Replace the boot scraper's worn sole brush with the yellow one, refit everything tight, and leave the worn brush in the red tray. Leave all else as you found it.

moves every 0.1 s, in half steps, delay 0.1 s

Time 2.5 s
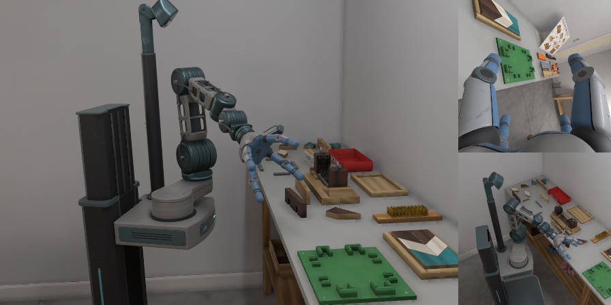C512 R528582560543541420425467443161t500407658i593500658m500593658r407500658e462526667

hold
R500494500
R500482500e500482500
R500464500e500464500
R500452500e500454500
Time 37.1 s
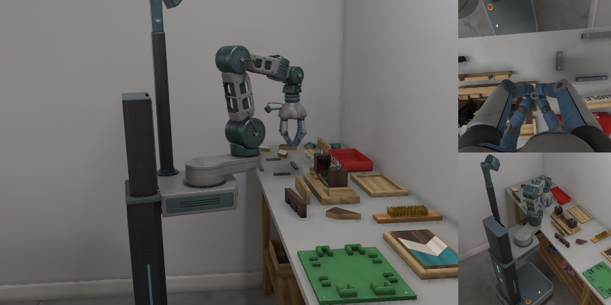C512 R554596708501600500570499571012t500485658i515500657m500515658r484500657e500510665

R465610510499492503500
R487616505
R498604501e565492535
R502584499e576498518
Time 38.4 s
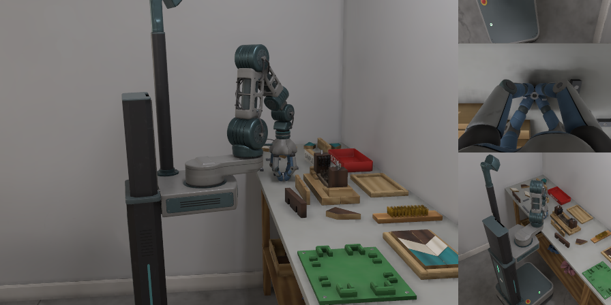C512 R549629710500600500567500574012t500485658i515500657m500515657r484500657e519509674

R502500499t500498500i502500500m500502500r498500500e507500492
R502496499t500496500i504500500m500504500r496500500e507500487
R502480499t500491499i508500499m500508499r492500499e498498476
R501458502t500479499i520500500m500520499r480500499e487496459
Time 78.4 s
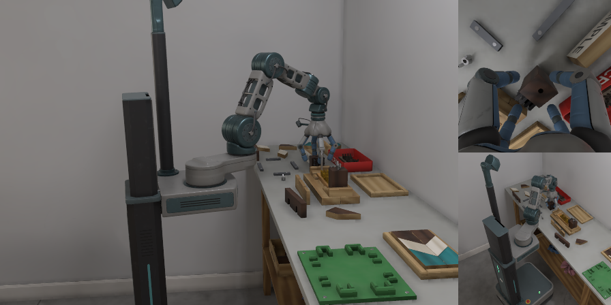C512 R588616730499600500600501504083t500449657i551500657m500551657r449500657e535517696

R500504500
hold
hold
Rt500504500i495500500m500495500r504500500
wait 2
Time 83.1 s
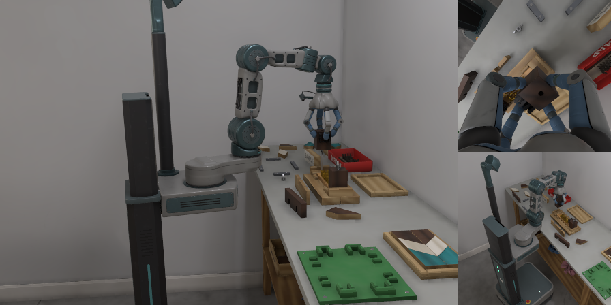C512 R587583695500600499600500505049t500466657i543500657m500534657r457500657e519509673

R500504500
R500508500
R500512500
R500516500
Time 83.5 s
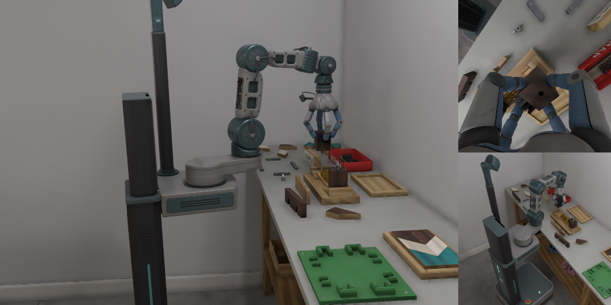C512 R587584695500600499600500505049t500466657i543500657m500534657r457500657e519509673

R500524500
R500532500
R500544500
R500554500
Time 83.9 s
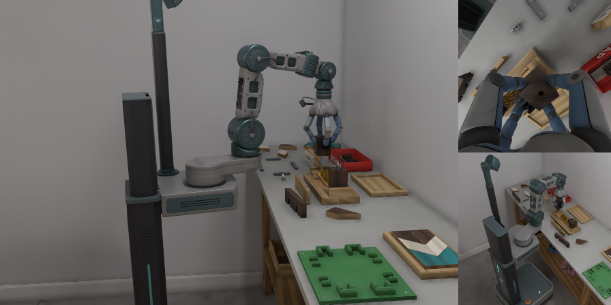C512 R587593695500600499600500505049t500466657i543500657m500534657r457500657e521509674

R498558501
R497556499t500508498i486501497m500484494r513501496
R499548498
R499536498
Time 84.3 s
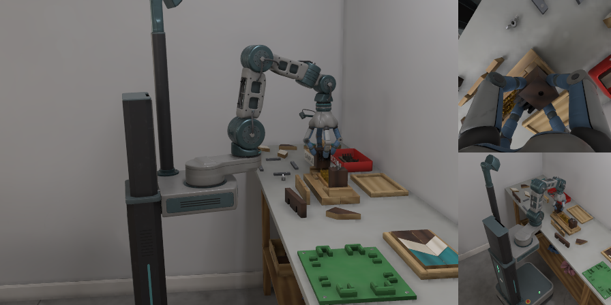C512 R587604695500600499600500505049t500466657i543500657m500534657r458500657e524510675

R500522500
R500512500
hold
hold
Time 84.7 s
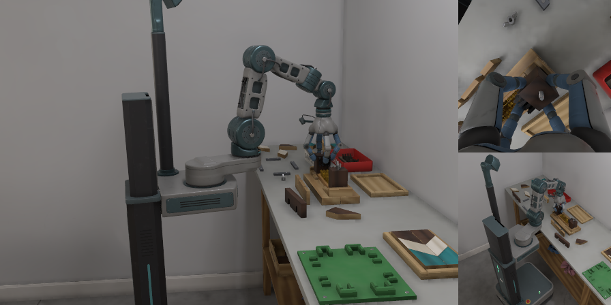C512 R587606695500600500600500505049t500466657i543500657m500533657r457500656e525510675

Rt500506498i489501497m500489496r510501497
R500500500t500502499i496500499m500496499r503500499
Rt500499500i501500500m500501500r499500500
R500496500t500497500i503500500m500503500r497500500
R500484500t500495500i505500500m500505500r495500500
R500466500t500483500i514500500m500518500r486500501
R493442504500496500500t500486500i510500500m500516500r489500501
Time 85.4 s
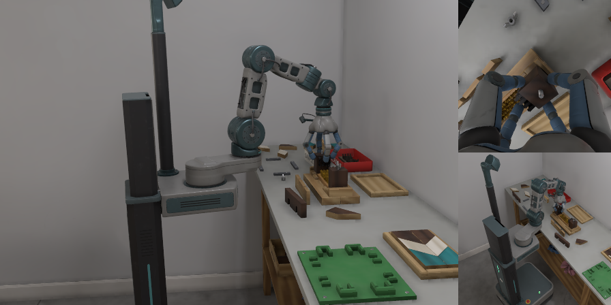C512 R587601695500600500600500505071t500454657i552500657m500544657r449500657e524510675

R480426509500488500500i504500500m500512500r495500500
R447438520500468500500t500497500i498500500m500504500r502500500
R414460531500448500500
R394482539501438502500
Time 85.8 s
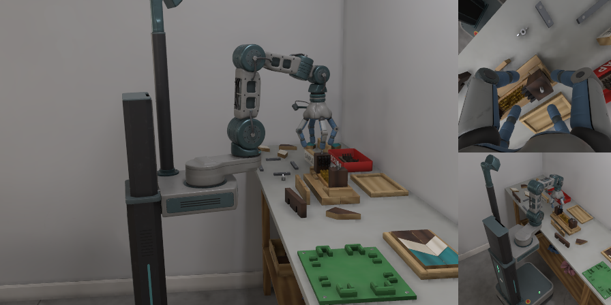C512 R576590699501600500596499527084t500449657i553500657m500551657r447500657e511508672

R389500542501434502500
R392526540499436503500i499500500
R403552535499442503500
R431578524499460503500
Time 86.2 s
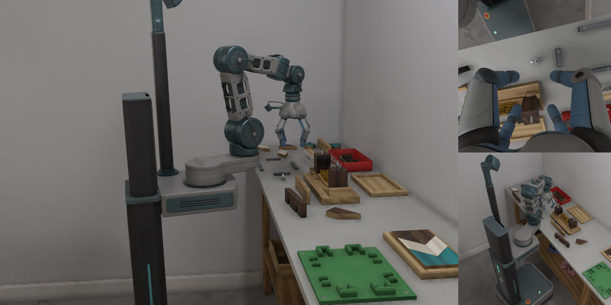C512 R554595708500600500575500566084t500448657i552500657m500551657r448500657e498510667

R462592514501476502500
R485584506
R494564501
R499538498
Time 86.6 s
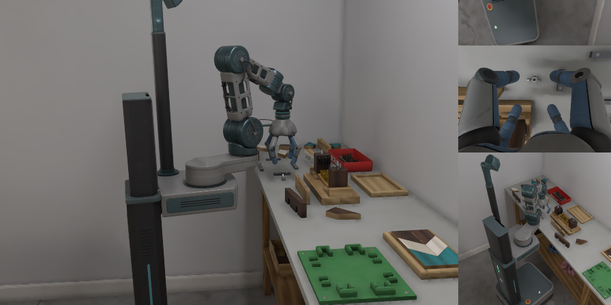C512 R549612710500600500567500574084t500448657i552500657m500551657r448500657e502509670

R502518499
R502506499
R500502500
hold
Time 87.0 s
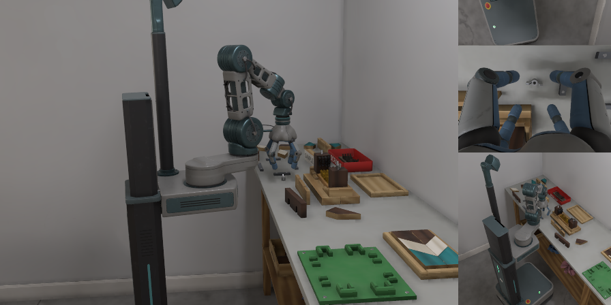C512 R549615710500600500567500574084t500448657i552500657m500551657r448500657e504509671

hold
R500504500t500512500i488500500m500488500r512500500
R500510500500502500500
R502518499500506500500t500512500i488500500m500488500r512500500
R502526499500510500500t500512500i488500500m500488500r512500500e531498499
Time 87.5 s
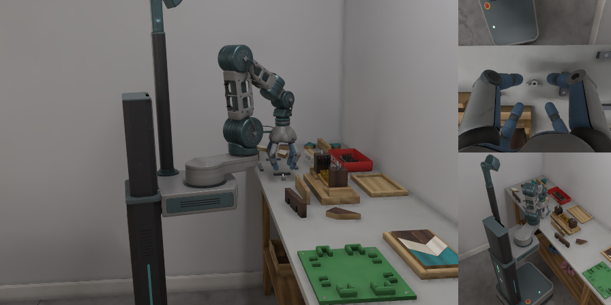C512 R549617710500600500569500572062t500460657i541500658m500541657r458500657e505509672

R502532499500510500500t500511500i488500500m500489500r512500500e545498491
R501532497500510500500t500502500i495500499m500496499r504500499e545500494
R500530500t500503500i496500500m500496500r504500500e537500501
R500526500500504500500t500502499i496500499m500496499r504500499e530502504
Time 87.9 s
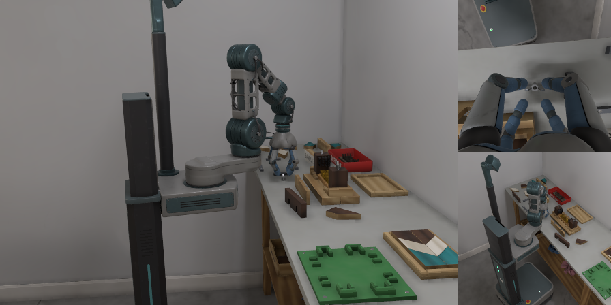C512 R549624710500600500574501568046t500468657i532500657m500532657r467500657e514508672

R502522499t500508498i490500497m500490497r510500497e522502506
R502520499t500501500i498500500m500499500r501500500e517502507
R500516500t500503499i494500498m500495498r505500498e515502506
R500512500t500499501i501500501m500501501r499500501e510500506
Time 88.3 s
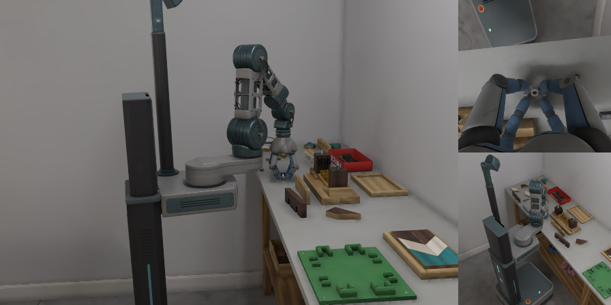C512 R550628709499600500574501567037t500472656i527500656m500527656r472500656e518509674

R500508500t500503499i495500499m500495499r505500499e507500501
Rt500499501i501500501m500502501r498500501e505500497
Rt500498501i504500502m500503502r497500502
Rm500505502
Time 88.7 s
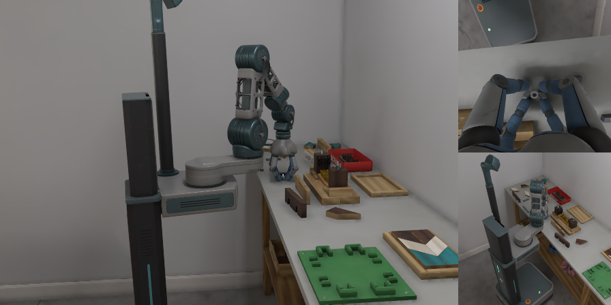C512 R550629709500600500574500567035t500472657i526500656m500527656r473500656e519509674

Ri504500501
hold
Ri503500500r498500500
Rt500505500i496500500m500496500r504500500
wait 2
